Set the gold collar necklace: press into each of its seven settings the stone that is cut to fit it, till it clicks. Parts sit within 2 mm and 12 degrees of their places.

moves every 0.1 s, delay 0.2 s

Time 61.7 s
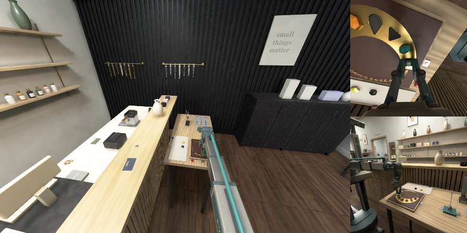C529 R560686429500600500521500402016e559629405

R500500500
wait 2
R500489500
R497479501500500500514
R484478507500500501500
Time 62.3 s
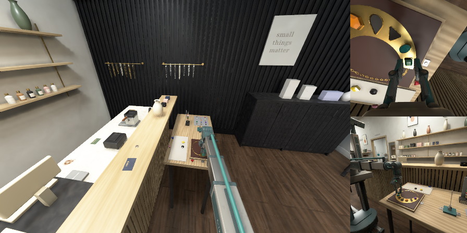C529 R560685430500600500521500402025e559628405

R467486513499500503500
R453495520499499504500
R446498523498499505500
R443499524499498506500
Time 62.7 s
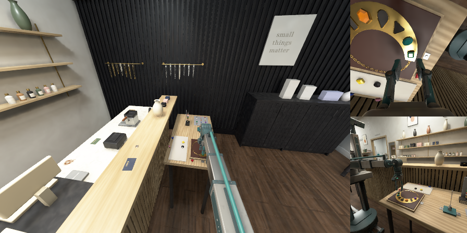C529 R556679431499600500521500402039e555623407

R442499524499498506500
R442500524499498506500
R442501523498498506500
R443502523498499506500
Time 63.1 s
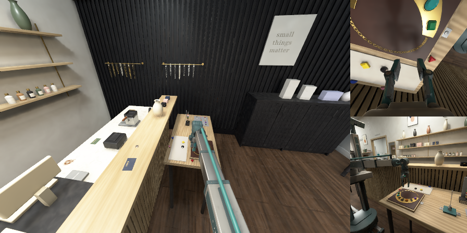C529 R537679439493600498523500403039e542623415

R443503524499499507500
R443504524499499507500
R443506524499498507500
R443509523499498506500
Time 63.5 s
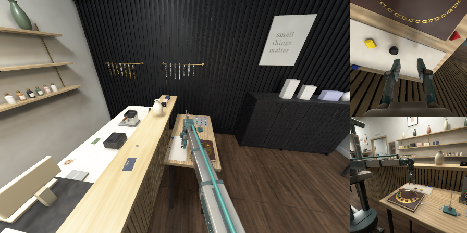C529 R517679447486599496524499403039e528623425

R445511523499498506500
R454512519499499505500
R465512515499499505500
R480509508
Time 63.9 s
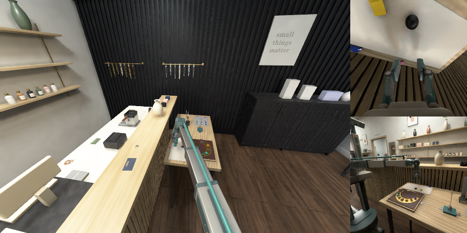C529 R497682455479598494527500404039e514627434

hold
hold
hold
R499507499500498500500
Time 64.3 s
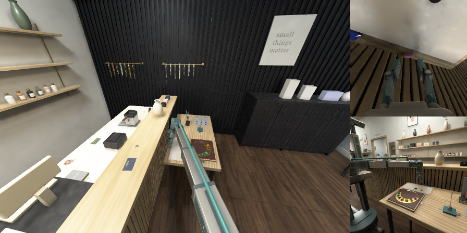C529 R488685459475597493528500404039e507630439

R497514499500497500500
R496518499500497500500
R496515499
R497509499
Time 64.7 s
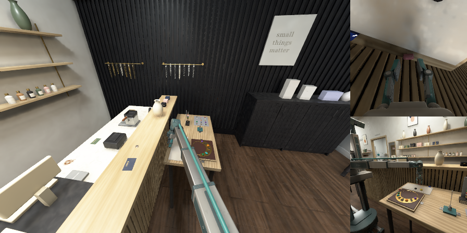C529 R487688459475597492530500404039e507632439

hold
hold
hold
R500500500500500500461
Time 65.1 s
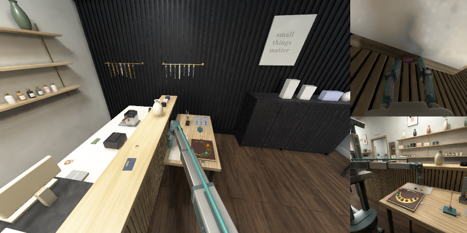C529 R487691458475597492530500405039e506635438

hold
hold
hold
hold
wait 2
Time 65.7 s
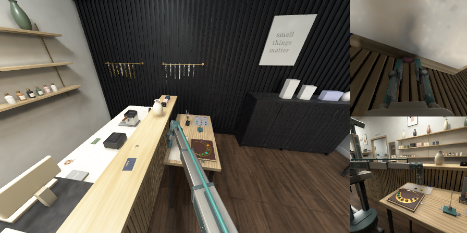C529 R487691458475597492530500405026e506635438

hold
R500489500
R503479500500501500500
R519475502500505499500
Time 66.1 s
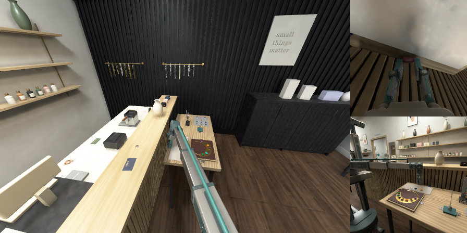C529 R487691458475597492530500405025e506635438

R538480503500511498500
R556486504500519498500
R564490504500524498500
R567491505500527497500
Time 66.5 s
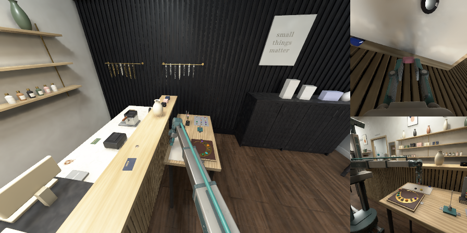C529 R494683459476597494523500403025e510629438

R568492505500528497500
R569494506500529498500
R569495505501529499500
R569496505501528499500
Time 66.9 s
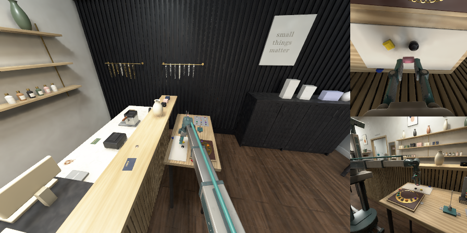C529 R517680461478598501491499400025e529626436

R568497505501528499500
R568498505501528500500
R568499505501528501500
R569500505501528502500
